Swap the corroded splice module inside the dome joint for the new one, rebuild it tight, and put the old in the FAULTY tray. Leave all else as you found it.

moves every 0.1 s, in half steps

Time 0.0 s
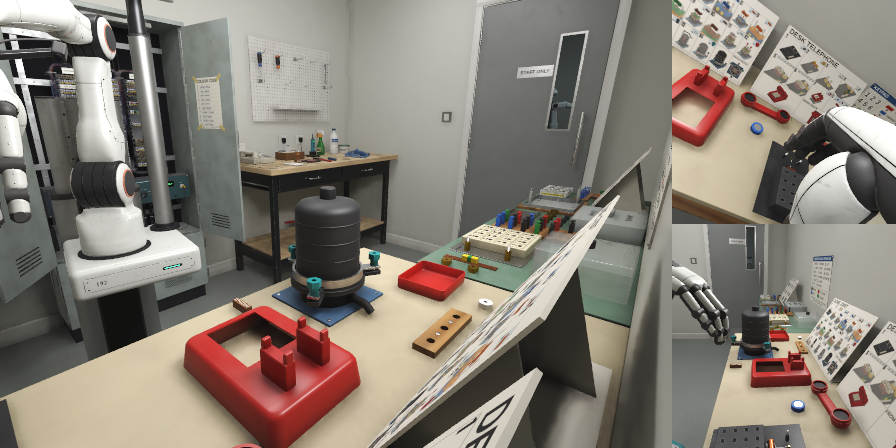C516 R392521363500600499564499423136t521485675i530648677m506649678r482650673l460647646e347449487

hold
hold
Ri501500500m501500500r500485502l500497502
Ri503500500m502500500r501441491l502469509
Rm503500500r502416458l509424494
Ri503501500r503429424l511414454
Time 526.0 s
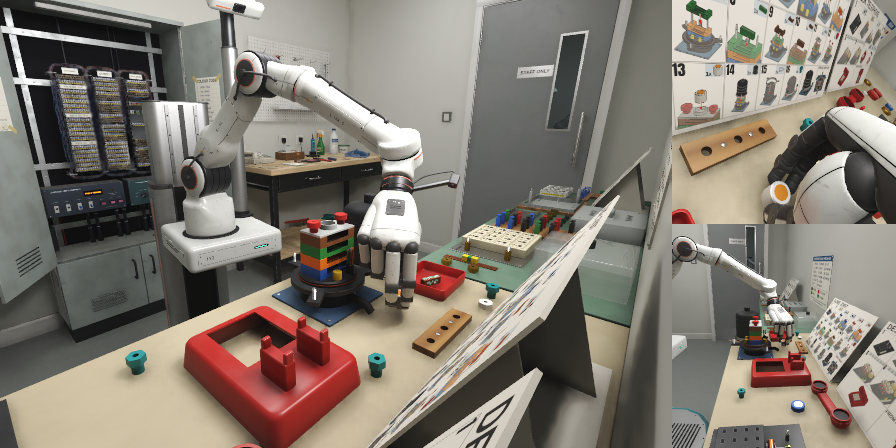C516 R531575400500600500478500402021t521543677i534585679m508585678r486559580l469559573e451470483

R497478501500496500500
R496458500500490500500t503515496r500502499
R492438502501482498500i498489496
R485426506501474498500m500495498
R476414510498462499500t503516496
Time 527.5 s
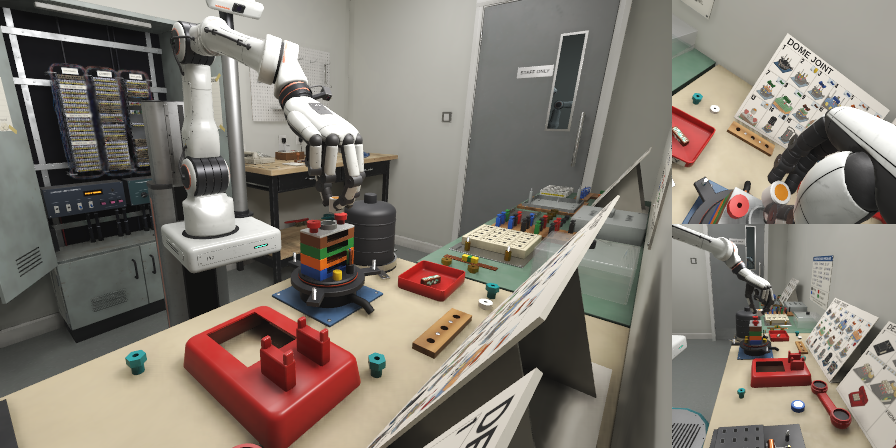C516 R499532415504600498570496429021t521543677i534585679m509585678r486561580l469559572e402448511

R465520515503488499500
R485528506502494501500
R496522503
Ri498488496
R497500501502500501500
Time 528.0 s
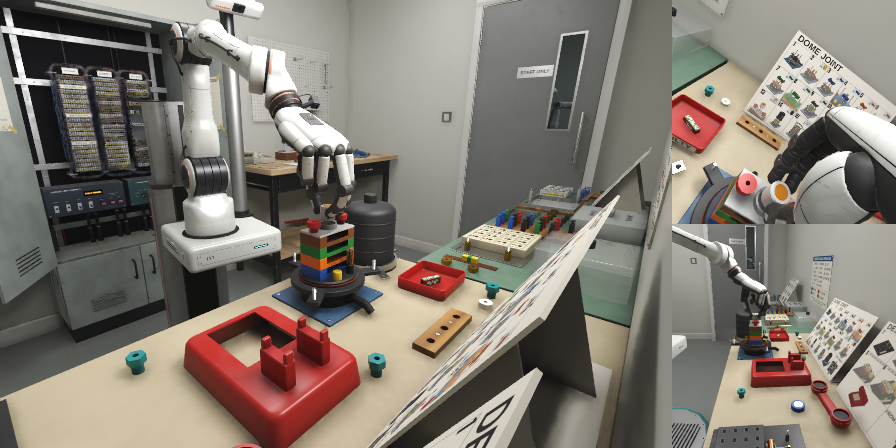C516 R496537417504600499573497432021t521543677i534585679m509585678r486561580l469559572e401448513

hold
R498498499
R500498500
R500500500
R500504500
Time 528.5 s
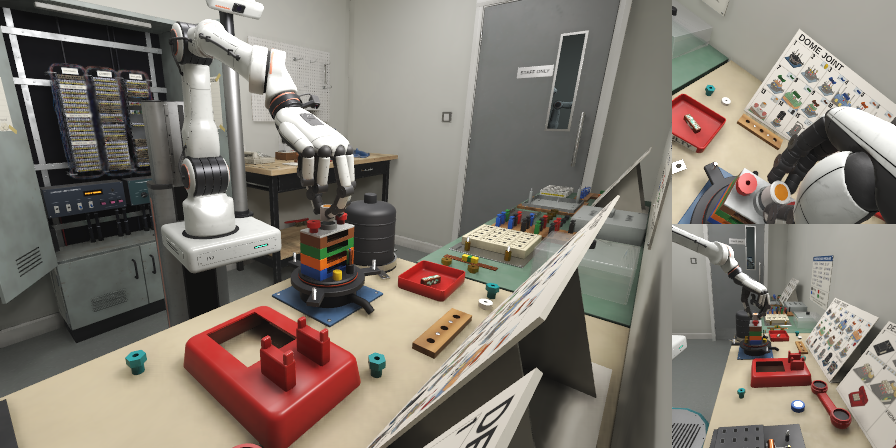C516 R496537417504600500573497432020t521543677i535585679m509585678r486561580l469559572e401448512

R497508501
R497510501
R497510501
R500508500
hold
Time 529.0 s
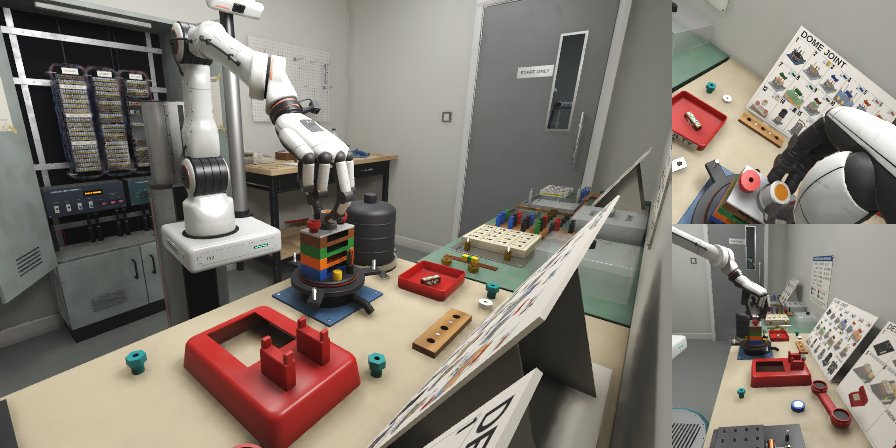C516 R496539417504600500573497432020t521543677i535585679m509585678r486561580l469559572e401448512

R497500501
R497500501
hold
Rt504516496i497487496m500496499
hold
hold
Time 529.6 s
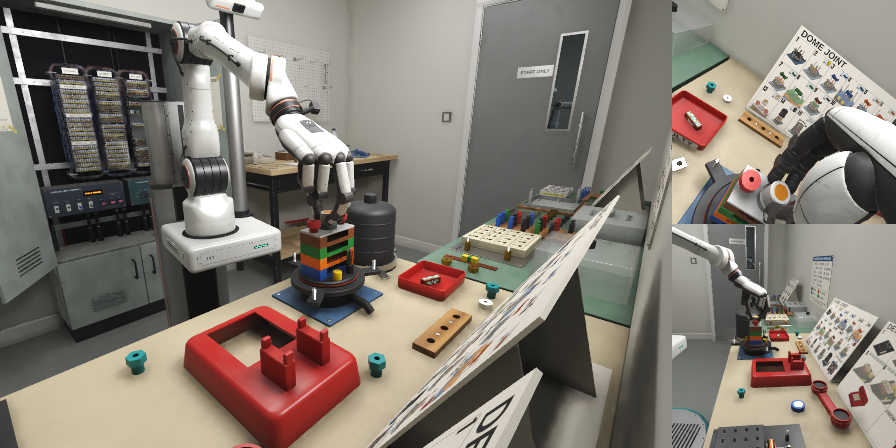C516 R496540417504600500573497432021t521543677i534585679m509585678r486561580l469559572e402448512

hold
R499506502
R499510502
hold
R497506501
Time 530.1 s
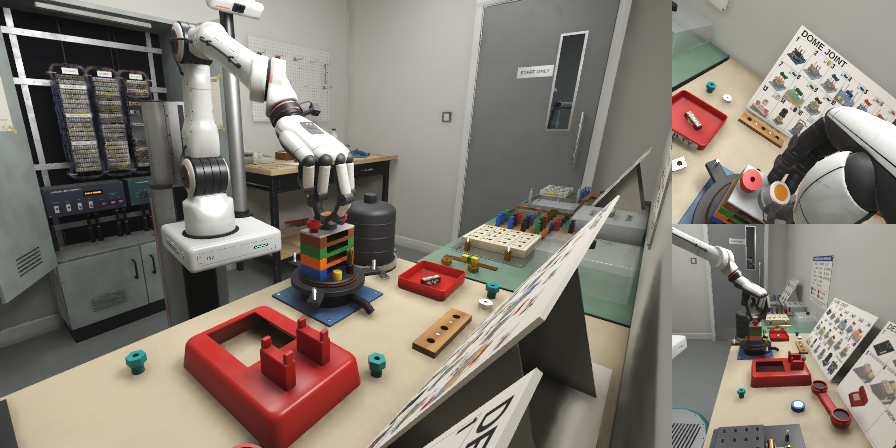C516 R496541417504600499573497432020t521543677i534585679m509584677r486561580l469559572e402448512

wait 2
R497502501
Rt502512497i498490497m500498500
R497500501t501504499i499497499m500499500
Rt500499500i500501500m500501500
Rt500499500i500501500
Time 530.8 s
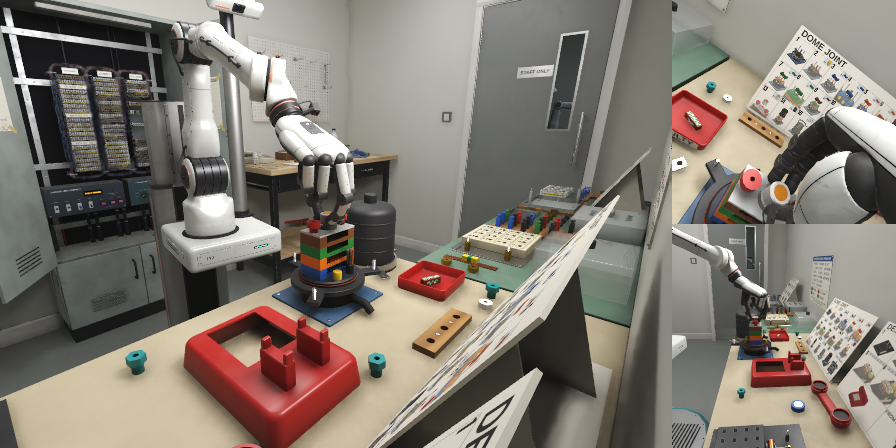C516 R496540417504600500573497432023t521541677i534586679m509585678r486561580l469559572e402448512

Rt500498500i500502500m500502500
Rt500498500i500502500m500503500
Rt500495499i500507499m500508500r500499502l500499502
R500500500t500495499i500509499m500512500r500496504
Rt500498500m500510501r500498508l501497507
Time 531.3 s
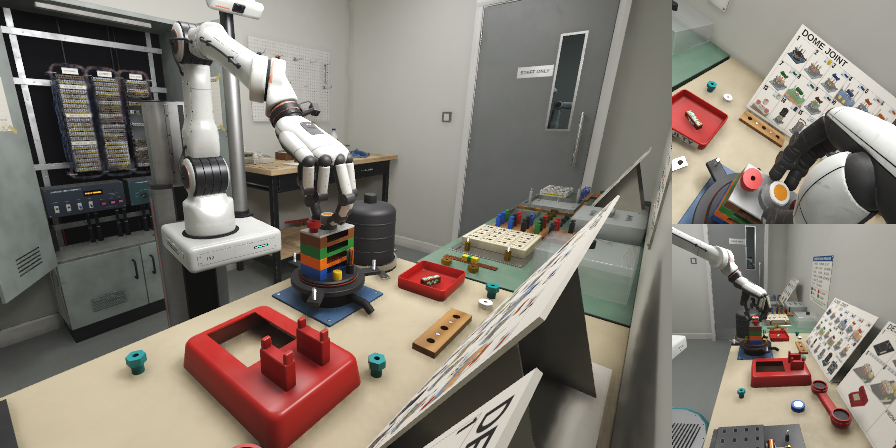C516 R496541417504600500573497432035t521536676i534593678m509593677r486559582l469558574e402448511

Ri499503500m500503501r500499506l501498505
R497496501r500500504l502497505
R497480501t500501500r500500503l501499506
R501464503500498500500t500498500i500503500m500502500r500500503
R508452518500490500500t500496500i500504500m500504500r500500503
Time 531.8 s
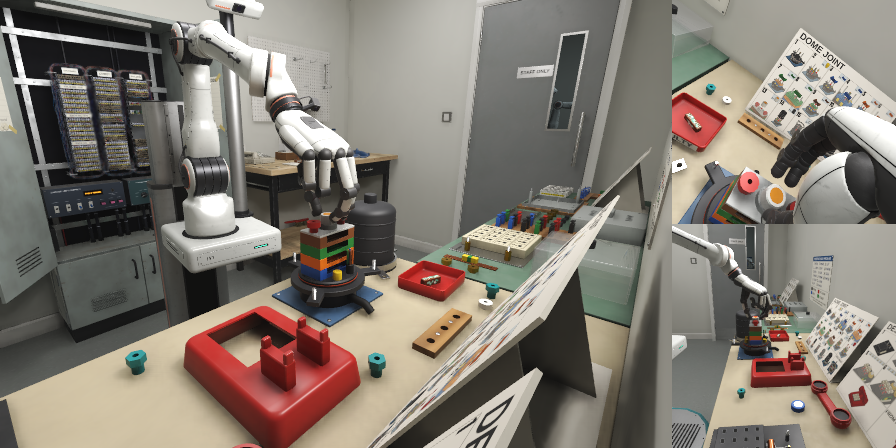C516 R496537417504600500574497432039t521536677i533596678m509596678r486558590l470555583e401448512

R521448537499478502500r500500503l500500502
R535454562498464504500r500500503l500500501
R546462582495452504500
R551472591495444504500
R551478591495440504500
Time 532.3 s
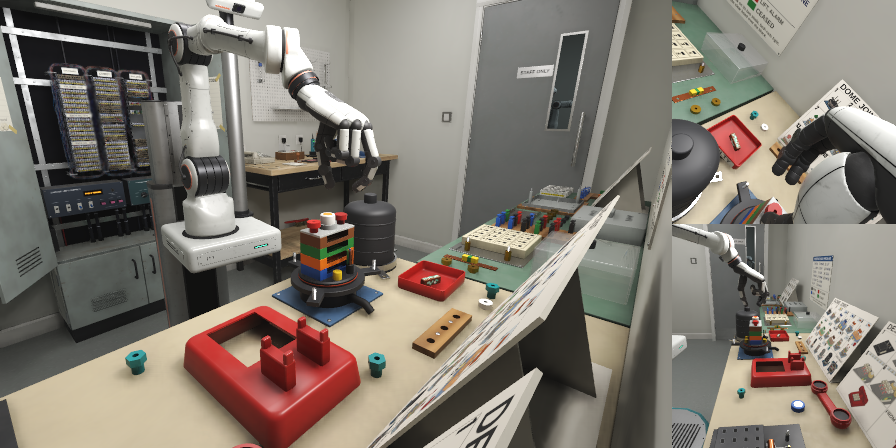C516 R506526434500600496593498463046t521533677i533600678m509600678r486558593l470555585e399448515

R552488592495436504500
R551498591496440503500
R548512588497446501500
R543526580497452501500
R528542554500464500500
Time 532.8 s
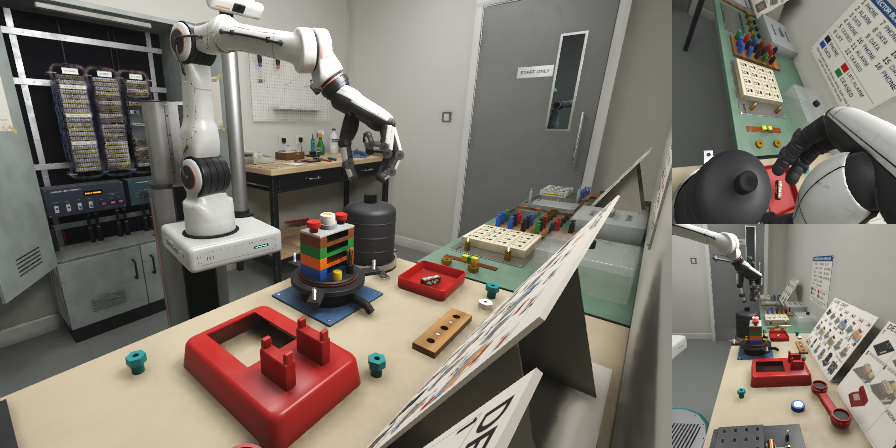C516 R519527457500599489599502515046t521533677i533600678m509600678r486558593l470555585e403448511

R517550532501476498500
R505534512501488498500
hold
R497500501
R497500501
